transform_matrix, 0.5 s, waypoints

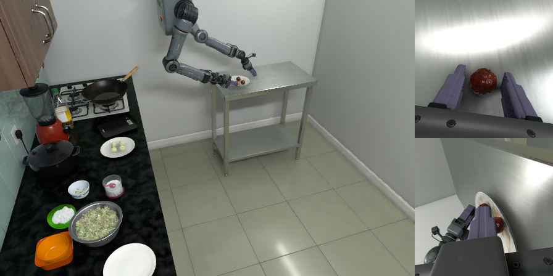R 409 -98 61, 89 19 -41, -40 -9 -91, 0. L 659 105 19, 57 -18 -80, -31 -95 0, 52. Base. Camera -372 -2094 1088, 21 78 -58, 96 -28 -3
right matrix: 0.209 -0.405 0.890 0.409 -0.978 -0.090 0.189 -0.098 0.003 -0.910 -0.415 0.061; gripper: 0.000
left matrix: 0.759 -0.311 0.572 0.659 -0.251 -0.950 -0.184 0.105 0.601 -0.004 -0.800 0.019; gripper: 0.052
base: 0.000 0.000 0.000

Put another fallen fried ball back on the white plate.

left matrix: 0.760 -0.310 0.572 0.660 -0.250 -0.951 -0.183 0.105 0.600 -0.004 -0.800 0.019; gripper: 0.044
